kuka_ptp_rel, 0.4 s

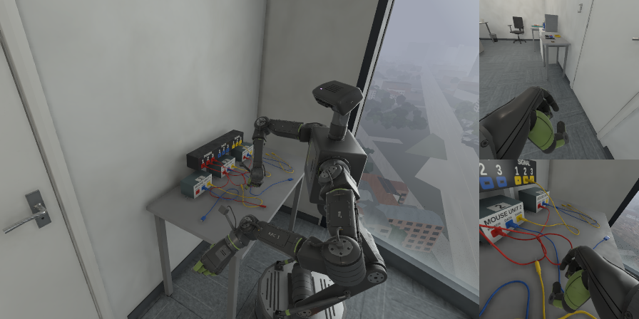R joints 88 28 -131 114 -114 97 35, 378 -255 789, 38 -16 -91, -38 -93 0, 14, tips 18 26 107, 18 68 108, 7 43 74, -10 40 66, -21 40 60. L joints 45 84 -67 122 20 -63 144, 477 427 911, 60 -22 -77, -34 -94 0, 12, tips 17 -28 106, 18 -66 108, 7 -44 74, -10 -41 66, -21 -39 60. Torso joints 408. Base. Camera 288 983 1609, 11 -88 -46, -99 -15 5

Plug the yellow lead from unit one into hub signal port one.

R: PTP_REL {A1 3.60, A2 1.83, A3 1.37, A4 3.84, A5 2.37, A6 2.25, A7 -0.50}
R: GRIP(8.0)
R: SET_thumb({thumb_x 0.1, thumb_y 6.2, thumb_z -1.6})
R: SET_index({index_x 0.0, index_y -5.2, index_z -1.7})
R: SET_middle({middle_x 0.0, middle_y -0.1, middle_z -1.3})
R: SET_ring({ring_x 0.1, ring_y 1.0, ring_z -1.8})
R: SET_little({little_x -0.3, little_y 0.0, little_z -2.3})
